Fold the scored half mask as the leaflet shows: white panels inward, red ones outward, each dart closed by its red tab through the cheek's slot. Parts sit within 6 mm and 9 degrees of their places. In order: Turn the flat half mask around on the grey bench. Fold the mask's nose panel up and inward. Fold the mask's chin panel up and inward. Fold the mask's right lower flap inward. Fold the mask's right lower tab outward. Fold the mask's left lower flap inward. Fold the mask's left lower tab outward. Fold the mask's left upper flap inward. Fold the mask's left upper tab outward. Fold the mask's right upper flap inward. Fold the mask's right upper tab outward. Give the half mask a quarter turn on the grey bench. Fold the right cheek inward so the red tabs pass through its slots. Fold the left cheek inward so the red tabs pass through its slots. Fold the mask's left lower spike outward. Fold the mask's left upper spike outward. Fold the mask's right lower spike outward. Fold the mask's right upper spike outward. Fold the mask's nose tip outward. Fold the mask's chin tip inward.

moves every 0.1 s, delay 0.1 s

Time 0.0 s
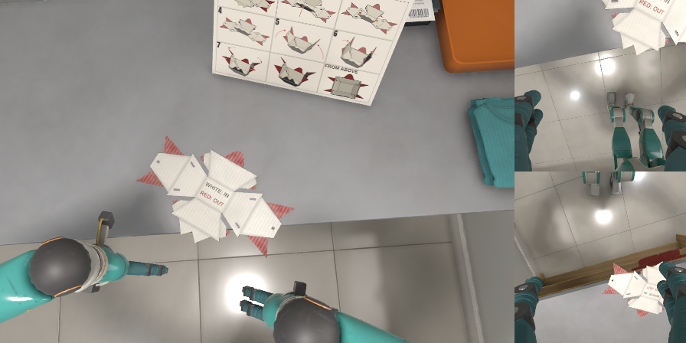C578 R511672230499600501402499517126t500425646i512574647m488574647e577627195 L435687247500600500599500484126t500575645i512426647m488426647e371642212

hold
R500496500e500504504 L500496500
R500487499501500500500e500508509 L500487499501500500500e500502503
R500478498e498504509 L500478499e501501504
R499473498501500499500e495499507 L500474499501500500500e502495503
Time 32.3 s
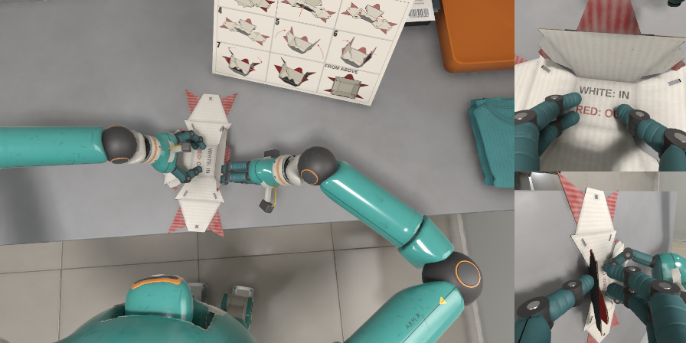C578 R484715294429570506430428506013t500484645i512515646m488515646e582673241 L461733310553584510503510401040t500527644i512471647m488469645e369647284

R511494504480527498500t500486500i500514500m500514500 L497496496
R512493506476533498500 L489482496
R509493507475534498500e503482502 L480467497i500499500e478477488
R504493508475534499500e498484508 L476462496e474474484
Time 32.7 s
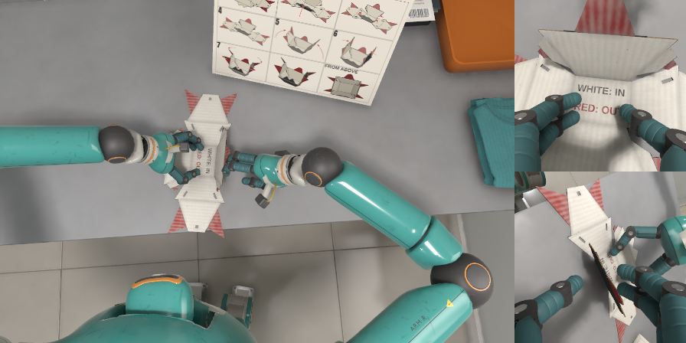C578 R488713296433573511438436546040t500471645i512528646m488528646e584668240 L459729309552585509503509400043t500530645i512471647m488470646e366645283

R498493511476533499500 L476464495501503500500e474478483
R493494513476532498500 L479478494507512499500
R489494515477531498500 L483492493514522498500t500497500i500504500m500504500
R486494516477531498500 L487504492518528498500t500489500i500512500m500512500
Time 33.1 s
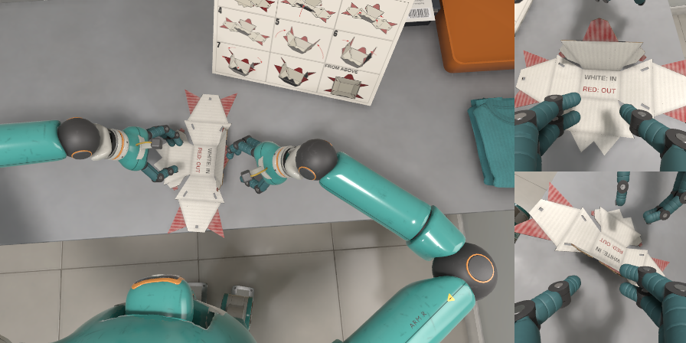C578 R488710300441579514471463588043t500469645i512530646m488530646e582663246 L449715306554584509495514401043t500531645i512470647m488470646e355636276

R486495514479529498500 L491511492519530498500i500512500
R491497509487519499500 L493513493519530497500t500489500i500511500m500511500
L493513493519529497500t500495499i500505499m500504499
R500501500499501500500 L492513492520529498500t500499500i500503500m500502500e490514492
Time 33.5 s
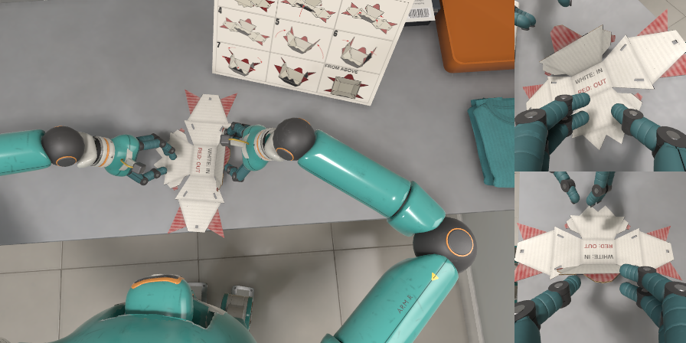C578 R483708306447584512508491599043t500469645i512530646m488530646e575661255 L445718303560580507456540420021t500520645i512482647m488481647e347642271

L493513492520530498500t500496499i500504499m500504499e491514493
L493513493519530498500t500488496i500509497m500509497e492517493
L492514493519530498500t500499500i500501500m500501500e492519493
L492512494520530497500t500495499i500504499m500504499e493518493
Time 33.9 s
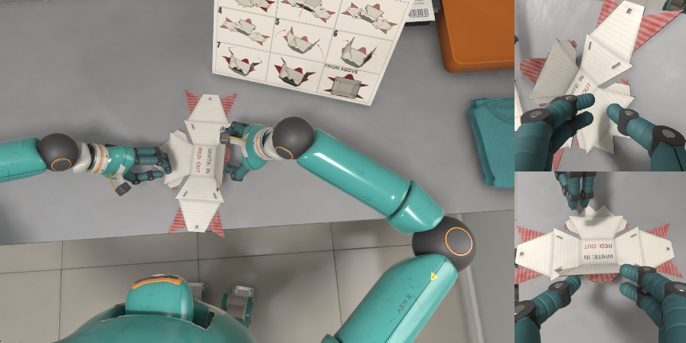C578 R483708306448584512509492599043t500469645i512530646m488530646e574661255 L441724299565576501428561467005t500511643i512489645m488488645e342650267

L493513493519528497500t500505503i500496502m500497502e494517494
L496507496512517498500t500504502e497510496
L499503499504506500500
hold
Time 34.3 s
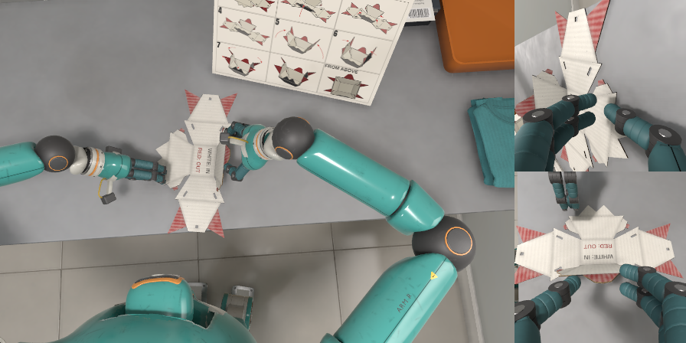C578 R483708306448584512509492599043t500469645i512530646m488530646e574661255 L439728297567574496426567504010t500514645i512487646m488487646e340655265

Li500499500m500499500
hold
hold
R500500499
hold
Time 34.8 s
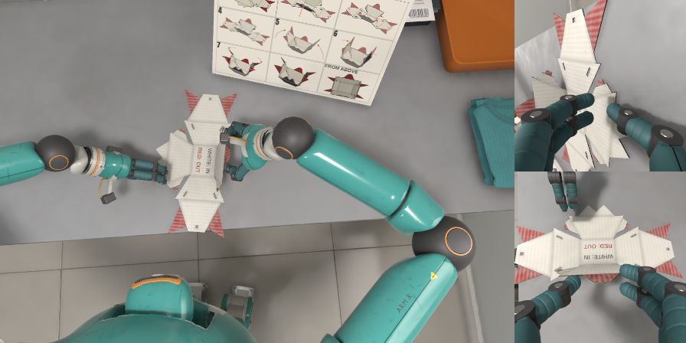C578 R483708306447584512509492599043t500469645i512530646m488530646e574661255 L439728297566575496426567505013t500516645i512485647m488485646e341655265

hold
R500500500
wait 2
R492511501 L497498498
R483523502 L495496496
R479531503499500500500 L496497496
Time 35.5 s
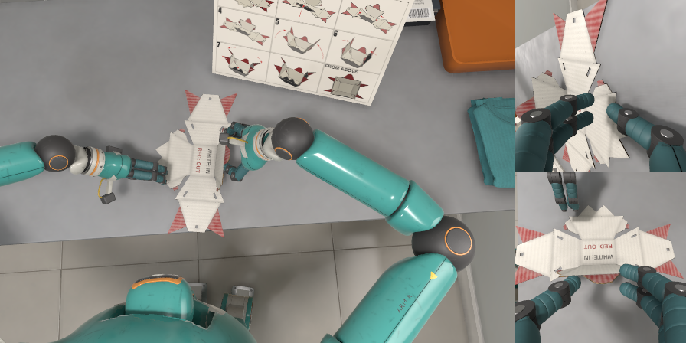C578 R482709306447584512509492599043t500469645i512530646m488530646e573662256 L439727297566575496426567505014t500516645i512485647m488485646e340654265

R478533505
R478536505e481518510
R479534504
R485524503
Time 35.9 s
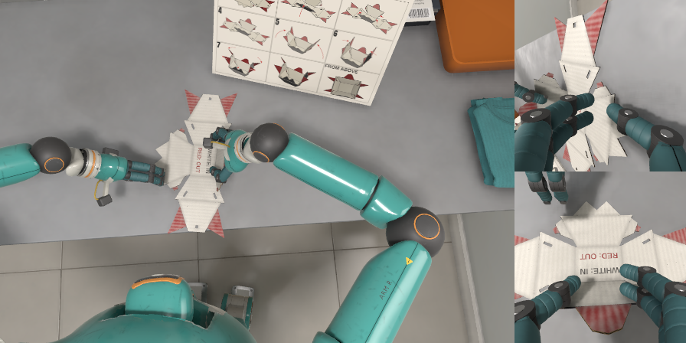C578 R472724308447584511509493599043t500469645i512530646m488530646e565670260 L438727296566575496425567505014t500516645i512485647m488485646e339653264

R492516501 L500501500
R497512501
R500512500
R500509499m500501501
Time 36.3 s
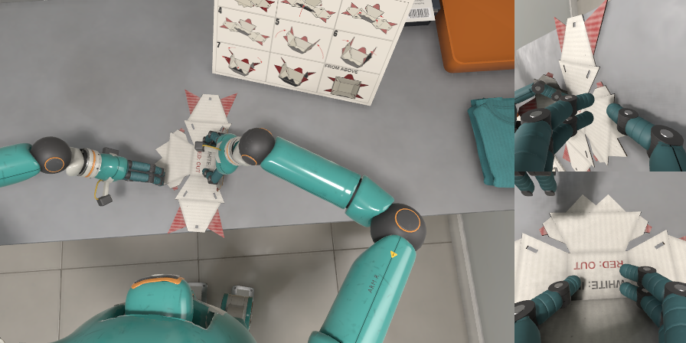C578 R467732309447584511509492599043t500469645i512530646m488529646e561675262 L438727296566575496426567505014t500516645i512485647m488485646e339654264

R501509498
Rt500499501m500502502
R501509499
hold
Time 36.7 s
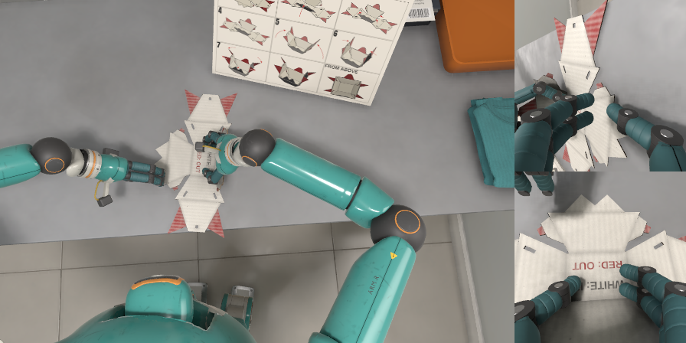C578 R467732309447584512509492599043t500469645i512530646m488529646e561675261 L438727296566575496426567505014t500516645i512485647m488485646e340654264

Rm500503502
L500499502
hold
Rt500498501m500504502 L500499502
Rm500504503
hold
Rm500505503
L500502501
Rm500506502 L501506501
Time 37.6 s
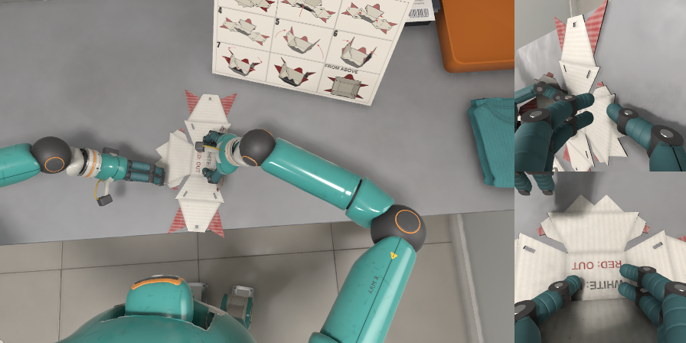C578 R467732309447584512509491599043t500469646i512530646m488528646e561675261 L438727296566575496426567505014t500516645i512485647m488485646e340654264

Rm500507502 L502509501
L502510502500501500500
Rm500507502 L502508502
Rm500508502 L504504501
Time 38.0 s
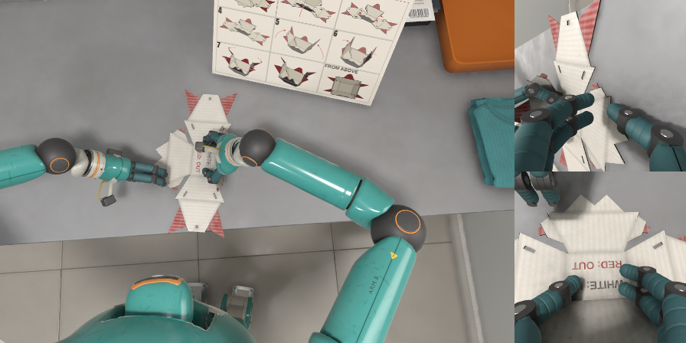C578 R467732309447584512509491599043t500469646i512530646m488528646e561675261 L438730296566575495426567505014t500516645i512485647m488485646e341656265

L505501500
L506500500
Rt500497500m500509502 L504500501
hold
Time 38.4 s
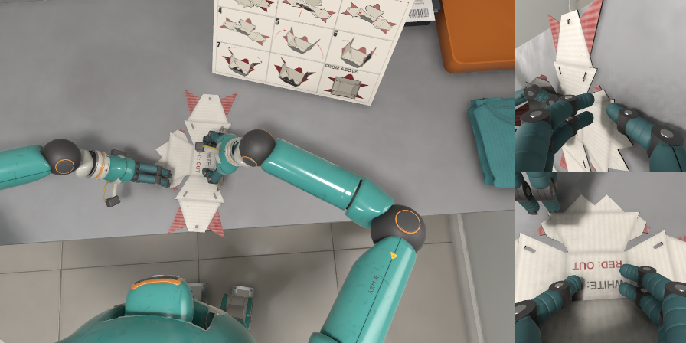C578 R467732309447584512509491599042t500470646i512530646m488528646e561675261 L441731296566575495426567505014t500516645i512485647m488485646e342657266

L500498501
Rm500510503 L500495501
Rt500497501 L501492501
L502490501
